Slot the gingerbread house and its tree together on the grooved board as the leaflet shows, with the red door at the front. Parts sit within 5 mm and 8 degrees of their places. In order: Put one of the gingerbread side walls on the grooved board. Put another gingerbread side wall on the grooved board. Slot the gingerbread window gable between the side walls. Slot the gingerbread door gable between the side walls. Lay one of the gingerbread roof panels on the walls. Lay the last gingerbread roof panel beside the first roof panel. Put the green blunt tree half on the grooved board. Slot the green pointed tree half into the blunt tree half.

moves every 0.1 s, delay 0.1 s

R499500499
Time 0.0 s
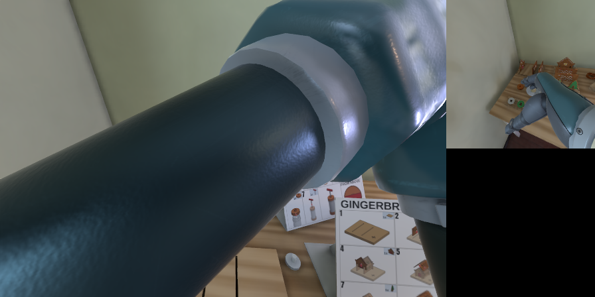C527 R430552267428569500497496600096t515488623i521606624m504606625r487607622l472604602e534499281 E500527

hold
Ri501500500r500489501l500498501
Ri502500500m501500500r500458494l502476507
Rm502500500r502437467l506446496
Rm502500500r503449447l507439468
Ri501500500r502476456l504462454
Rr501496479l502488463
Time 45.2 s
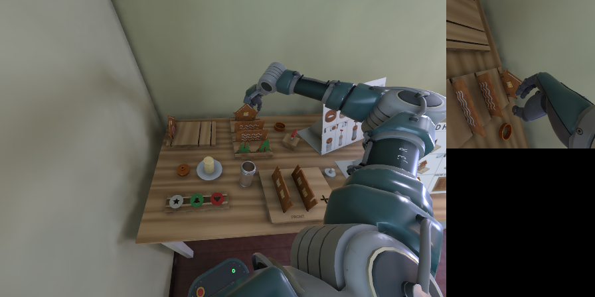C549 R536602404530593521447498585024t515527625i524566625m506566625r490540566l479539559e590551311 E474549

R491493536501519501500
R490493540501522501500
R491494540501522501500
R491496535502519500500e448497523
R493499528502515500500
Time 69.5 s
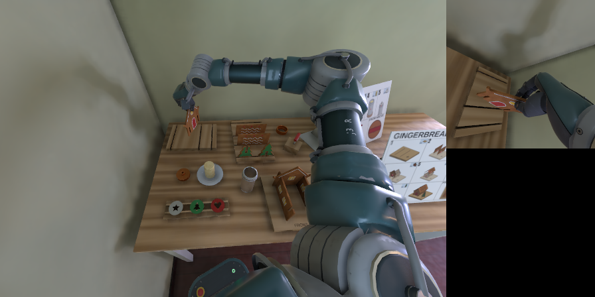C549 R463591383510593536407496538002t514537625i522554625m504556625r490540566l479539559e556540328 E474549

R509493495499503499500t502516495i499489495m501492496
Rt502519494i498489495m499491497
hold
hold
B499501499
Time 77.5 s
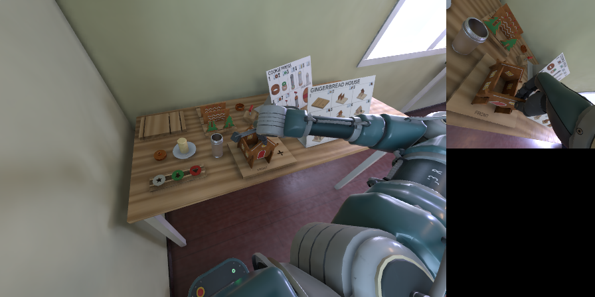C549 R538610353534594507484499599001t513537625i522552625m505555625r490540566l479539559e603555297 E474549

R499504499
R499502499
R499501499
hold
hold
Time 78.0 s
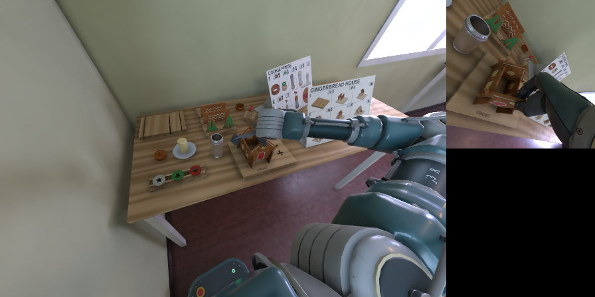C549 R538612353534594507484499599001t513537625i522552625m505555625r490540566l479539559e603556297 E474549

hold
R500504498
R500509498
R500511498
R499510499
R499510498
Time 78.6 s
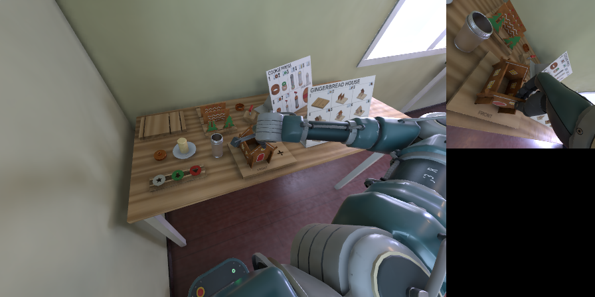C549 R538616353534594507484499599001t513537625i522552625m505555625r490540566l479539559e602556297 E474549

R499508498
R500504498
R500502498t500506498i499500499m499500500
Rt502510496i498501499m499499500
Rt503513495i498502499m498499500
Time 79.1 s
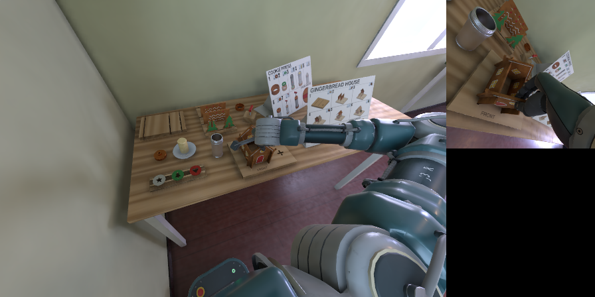C549 R538619353534594507484498599001t513537625i521552625m504555625r490540566l479539559e602556298 E474549

Rt504516493i498498498m499496499
Rt504513495i500497499m500496499
Rt501503499i501498500m501498499
Rt500498501i501500501m501500500
Rt500497501i500501500m501501500
Ri500502500m500502500
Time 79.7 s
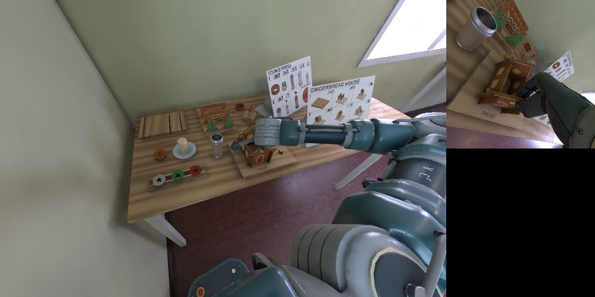C549 R538619353534594507484499599004t512538624i520555625m503557626r490540566l479539559e602556298 E474549

Rt500498500i500503500m500503500
Rt501494499i500506500m500505499
Rt502492500i501509501m501507499
R499497499t502493500i502507501m502506499
R499486499i503505501
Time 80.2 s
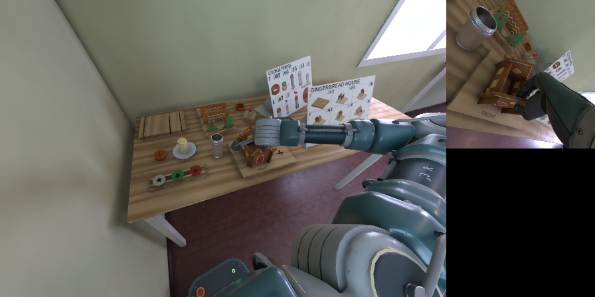C549 R538619353534594507484499599016t513531624i520561625m504563626r490540566l479539559e602556298 E474549

R499473500m502501500
R494462507
R487458517500499500500
R477466531500498500500e481481523
R470477543500498501500e472477530
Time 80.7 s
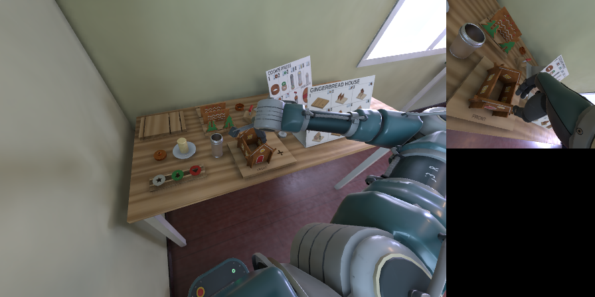C549 R535605357534594507484499599024t514527624i523566626m506566625r490540566l479539559e600554300 E474549

R466485550500498502500e466478532
R465489550500497502500
R466494550501496502500
R466499550501496502500
R466506550501497503500e459497525
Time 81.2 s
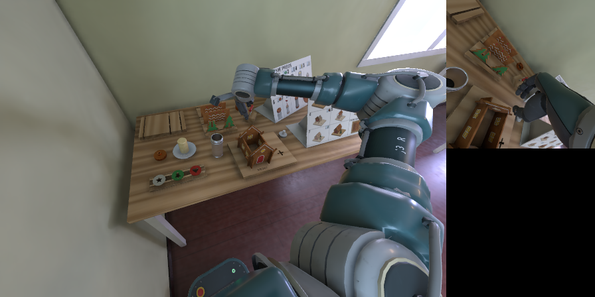C549 R518597382531595508479499598024t514527624i523566626m506566625r490540566l479539559e582543316 E474549

R466511550501497503500e456501524
R467517548501497502500e454507522
R468522547501496502500e452513520
R469526546501496502500
R471528544501497502500
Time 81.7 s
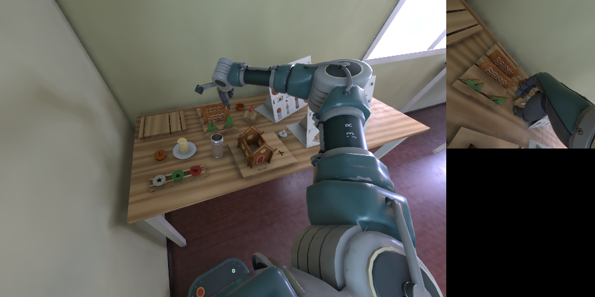C549 R500603409527596509473499596024t514527624i523566626m506566625r490540566l479539559e558545329 E474549

R475528537501498502500
R480526529
R488522518502499501500
R494518509
R499511503
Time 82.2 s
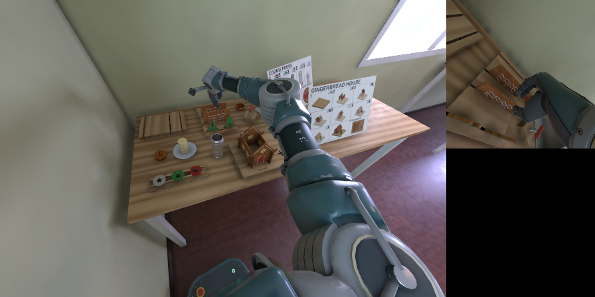C549 R488616428524597510470498595024t514527624i523566626m506566625r490540566l479539559e533557333 E474549

R499504500
R500501499
R500500498
hold
hold
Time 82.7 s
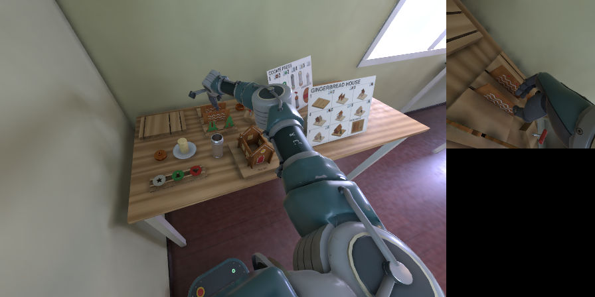C549 R487619430524597511470497595024t514527624i523566626m506566625r490540566l479539559e530560333 E474549

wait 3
R500499497
hold
hold
R500498497
hold
R500500497
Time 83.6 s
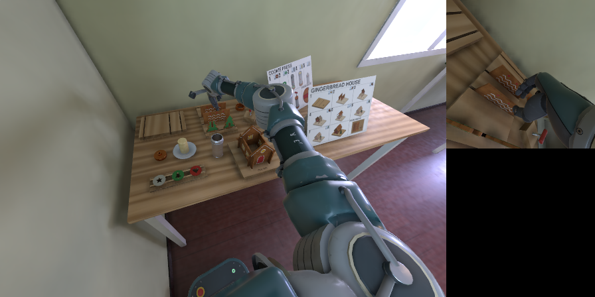C549 R487619429524596511470497595024t514527624i523566626m506566625r490540566l479539559e531560333 E474549

R500506497500499500500
R499513497
R499517497
R499519497
R500516497
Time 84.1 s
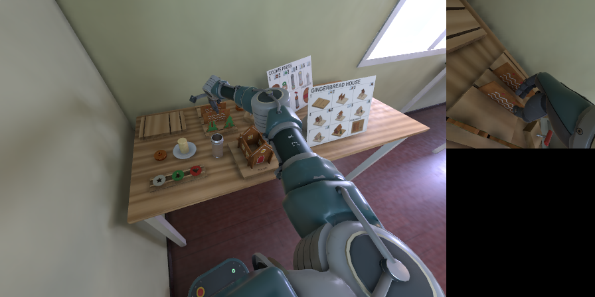C549 R487625429524597511469497595024t514527624i523566626m506566625r490540566l479539559e530562333 E474549

R500511497
R500505497
hold
hold
R500499498t501508500i498493500m498493500
Rt502514500i498492500m498491501
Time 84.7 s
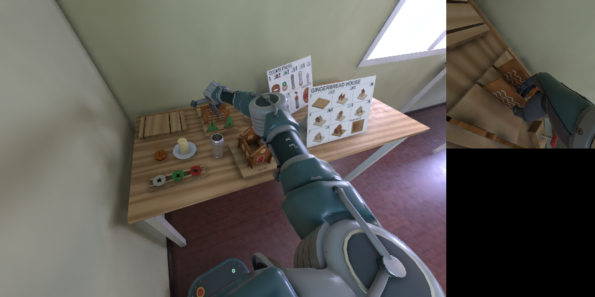C549 R487630429524597511469497595024t514527624i523566626m506566625r490540566l479539559e529565333 E474549

Ri498491499m498491500
Ri499491498m499493499
Rt500503499m500496499
Rt500505498i500491498m500494498
Rt500508497i500489497m501493498
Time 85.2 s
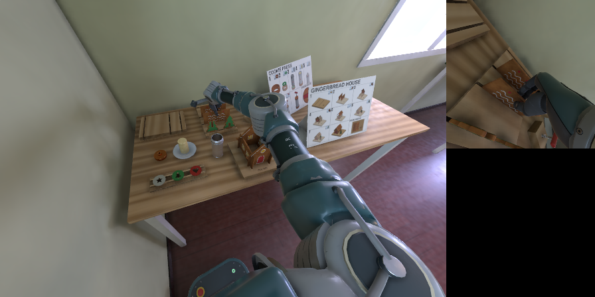C549 R487630429524597511469497595003t516538625i521556625m504556626r490540566l479539559e529565333 E474549

Rt500511495i499488496m501492497
Rt500515494i498487495m501493497
Rt500519492i498488494
Rt501524491i499490495m500496497
hold
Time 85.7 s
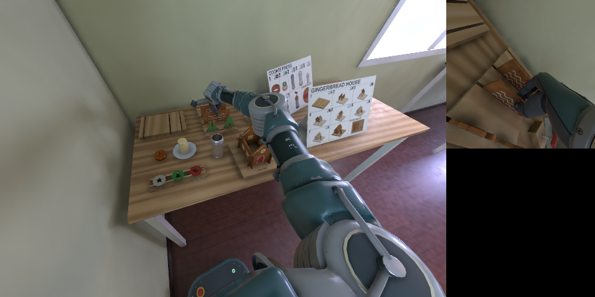C549 R487630429524597511469497595001t515537624i520552625m505553625r490540566l479539559e529565333 E474549

R500497497
R500489497e498493501
R500480498
R499468498
R499461497
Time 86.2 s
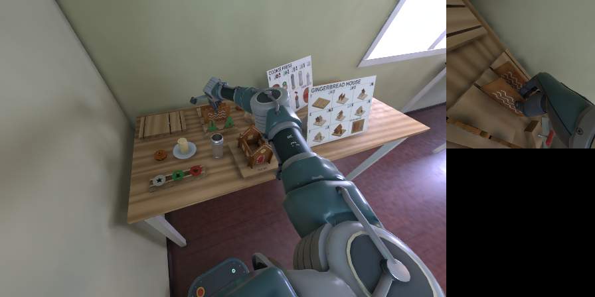C549 R487625429524596511469497595001t515539624i520555625m504555625r490540566l479539559e530562333 E474549

R500460498
R500464498
R499471498
R499478498
R500488498
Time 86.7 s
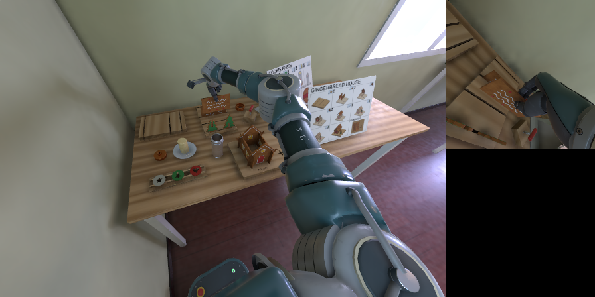C549 R487607429524596511469497595001t515539624i520555625m504555625r490540566l479539559e532554333 E474549

hold
hold
R499499497
hold
R500497497500499500500
R504489493499497499500
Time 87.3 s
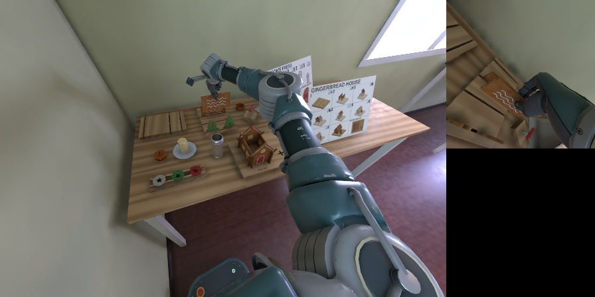C549 R487605429524597511469497595001t515539624i520555625m504555625r490540566l479539559e532552333 E474549

R509480488498493497500e515488499
R518471480497488494500e528481497
R525466473496483492500e539481494
R529465468494480490500e540482491
R529466467493478488500e536485489
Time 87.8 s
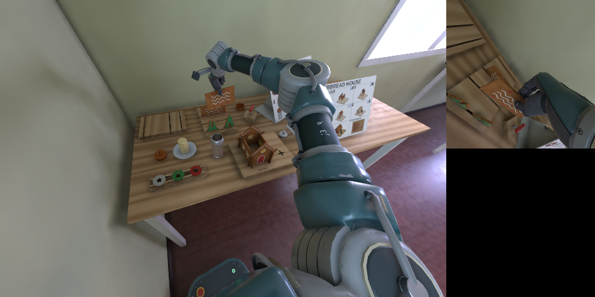C549 R494594422530595512453504588001t515539624i520555625m504555625r490540566l479539559e546545331 E474549

R528470467493477488500e532487489
R528475466493476488500
R530482465493476488500
R531489465493477488500
R532499465493477487500
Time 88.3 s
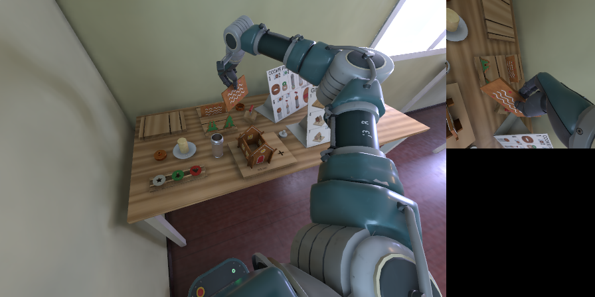C549 R509581407543589517426523564001t515539624i520555625m504555625r490540566l479539559e565538324 E474549

R531507465493476487500e528503486
R530514466493476488500
R529521466492477488500
R529528467493477488500
R528532467493477488500
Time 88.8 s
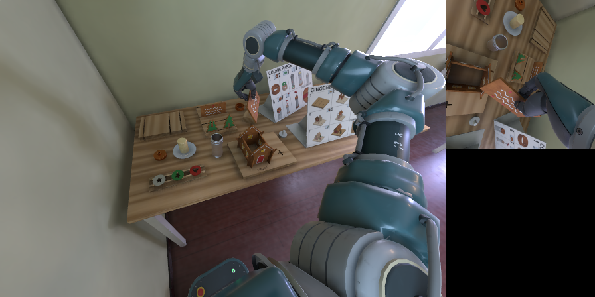C549 R527584388553580529415549520001t515539624i520555625m504555625r490540566l479539559e581541316 E474549

R528535467493478488500
R526536467494480489500
R519534470495483491500
R511530475496487493500
R500522484497493496500
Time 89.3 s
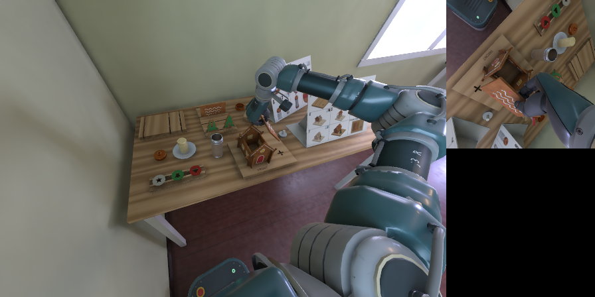C549 R541603372554572542426565483001t515539624i520555625m504555625r490540566l479539559e593550308 E474549

R494514492e498499502
R493507496500499500500
R496502497
R499500497500500500500
hold
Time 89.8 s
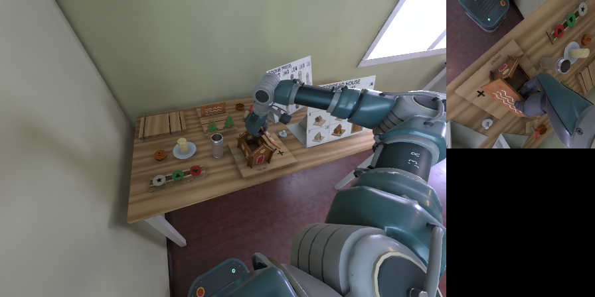C549 R540611368554571545430568476001t515539624i520555625m504555625r490540566l479539559e594551307 E474549

hold
hold
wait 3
R499499500
hold
hold
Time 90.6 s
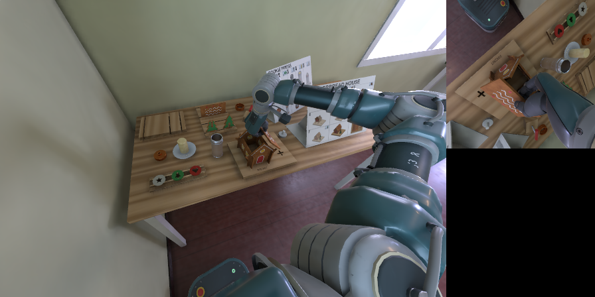C549 R540611368554571544430568476001t515539624i520555625m504555625r490540566l479539559e594551307 E474549

hold
R497502497499500500500
R495505496
R495506496499499500500
R496505497
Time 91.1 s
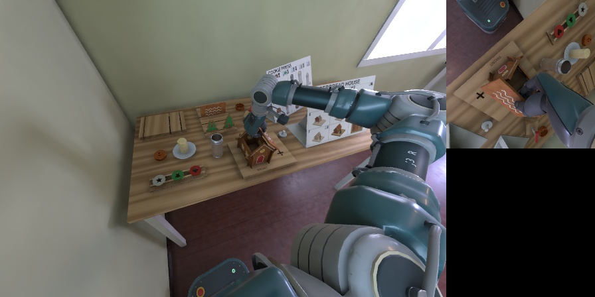C549 R539612368554572544430567475001t515539624i520555625m504555625r490540566l479539559e593551308 E474549

R496504497
R497503498
R497502498
R498502498
hold
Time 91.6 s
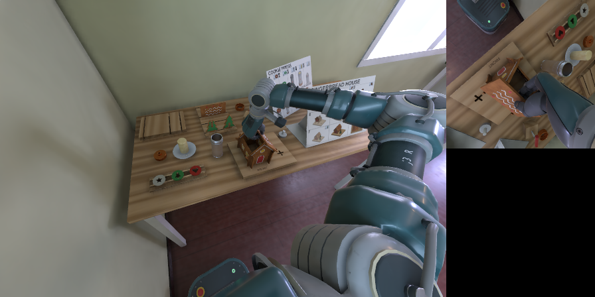C549 R538614367554572544430567474001t515539624i520555625m504555625r490540566l479539559e592551309 E474549

R501501499
R501502499
R501502499
Rt498503500i501496499m500499500
Rt498505499i502494498
Rt499508498i501492496m499498500
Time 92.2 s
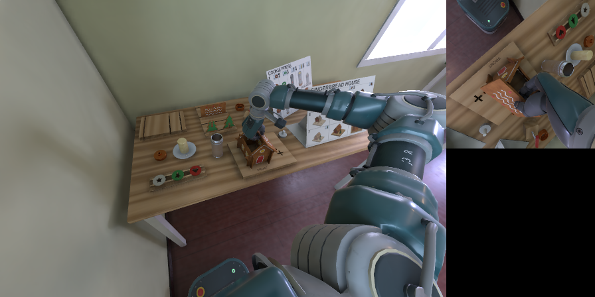C549 R538615367553572544430567475001t515539624i520555625m504555625r490540566l479539559e592552309 E474549

Rt500512496i500490495m499497499
Rt501515495i499489495
Rt501513496i498491496
Rt500504499i499497499m501499500
Rt500499500i499501500m500501500
Rt500498500i500502500m500502500
Rt500498500i500502500m500503500
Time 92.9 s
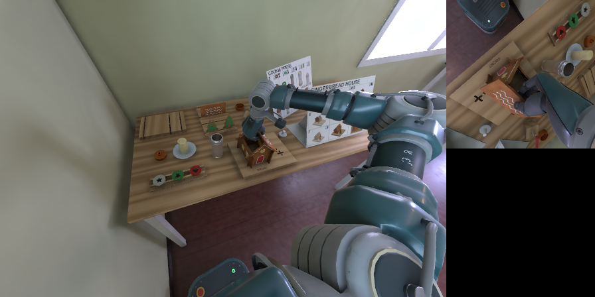C549 R538615367554572544430567475003t515537625i522555625m503555626r490540566l479539559e592552309 E474549

Rt500498500i500502500m500503500
Rt500494499i500506500m500506500
Rt500491500i501510501m501509500
R498498498t500493500i501508501m502507500
R493491493m502504500
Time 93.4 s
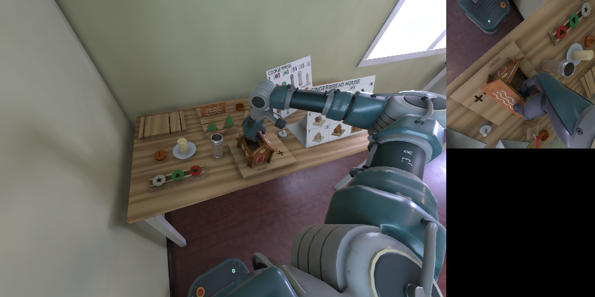C549 R538616367554572544430567474016t515531625i522561625m503562626r490540566l479539559e592552309 E474549

R485483490500501500500m502501500
R475478497502506503500i501501500
R468479508504513506500
R468485521506518509500
R472492530507522510500e478492516
